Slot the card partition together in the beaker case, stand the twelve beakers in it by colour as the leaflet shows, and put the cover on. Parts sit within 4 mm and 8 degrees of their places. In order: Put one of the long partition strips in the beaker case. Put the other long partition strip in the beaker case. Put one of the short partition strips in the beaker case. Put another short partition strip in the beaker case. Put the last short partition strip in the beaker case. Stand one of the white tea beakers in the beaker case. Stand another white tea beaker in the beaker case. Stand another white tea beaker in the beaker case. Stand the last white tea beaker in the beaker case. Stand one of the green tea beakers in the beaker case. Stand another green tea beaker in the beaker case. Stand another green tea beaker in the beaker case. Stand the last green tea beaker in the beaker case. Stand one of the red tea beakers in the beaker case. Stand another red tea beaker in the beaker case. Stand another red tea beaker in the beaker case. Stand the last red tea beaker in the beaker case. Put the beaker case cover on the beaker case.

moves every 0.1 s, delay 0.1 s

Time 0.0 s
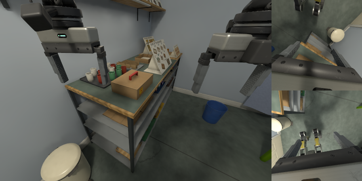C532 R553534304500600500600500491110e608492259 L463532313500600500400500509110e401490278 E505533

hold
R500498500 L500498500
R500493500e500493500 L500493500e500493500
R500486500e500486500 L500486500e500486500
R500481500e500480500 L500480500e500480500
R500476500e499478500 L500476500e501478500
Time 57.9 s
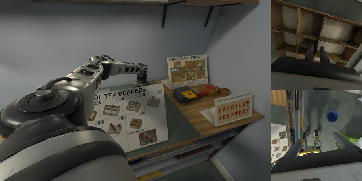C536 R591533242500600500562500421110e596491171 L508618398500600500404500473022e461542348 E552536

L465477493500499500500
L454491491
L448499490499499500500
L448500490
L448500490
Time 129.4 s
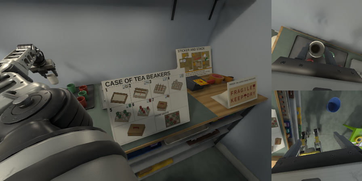C536 R591533242500600500562500421110e596492171 L356580400479587545591500542050e404537313 E552536

L530500511500519500500
L540500517500518500500
L548500520500517500500e504506505
L553500520500515499500
L553499519500512499500
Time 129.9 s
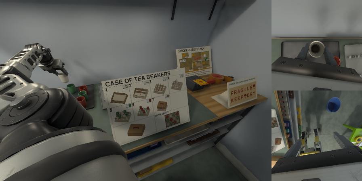C536 R591533242500600500562500421110e596492171 L373580407495587550600501509050e404539314 E552536

L553500517500510500500
L554500516500509500500
L554500515500508500500e507500510
L554500514500508500500e509501513
L554499513500507500500
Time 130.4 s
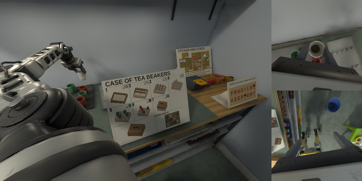C536 R591533242500600500562500421110e596492171 L402580416504587550600500490050e407539318 E552536

L555499512500506500500
L555500510500506499500
L554500509500506499500
L554500508500505500500
L555499508500505500500
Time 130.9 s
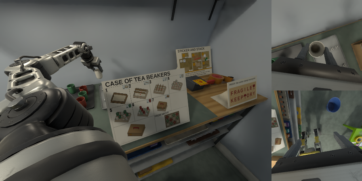C536 R591534242500600500562500421110e596492171 L431580423511587549598500479050e412537325 E552536

L555499507500505500500
L555500506500505500500
L555500505500504500500
L555500505500504500500
L556499504500504499500
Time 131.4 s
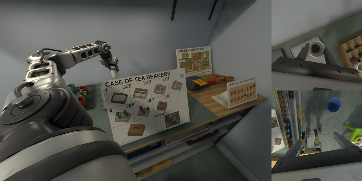C536 R591534242500600500562500421110e596492171 L460580426514587547596500470050e423533335 E552536

L555499503500504499500
L555499503500504500500
L555500502500504500500
L555500501500503500500e536494513
L555499501501503500500e538493512
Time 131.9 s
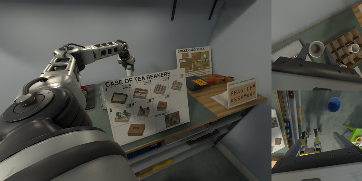C536 R590534242500600500562500421110e596492171 L490580428518587546593500463050e439531344 E552536

L555498501501503500500
L553500500500503500500
L547503500500503500500
L537506500500503500500
L521508500
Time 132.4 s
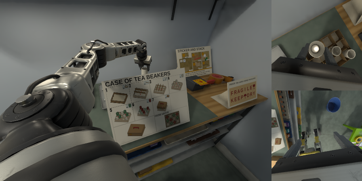C536 R590534242500600500562500421110e596492171 L518580429521587545591500458050e461529349 E552536

L508509500
L501507500
hold
hold
hold
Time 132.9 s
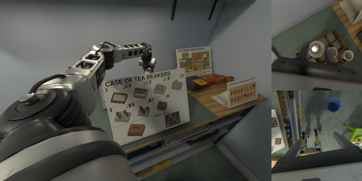C536 R590534242500600500562500421110e596492171 L524584429521587545590500457050e466531349 E552536

hold
L500508500
L500517500
L500526500
L500530500
L500529500
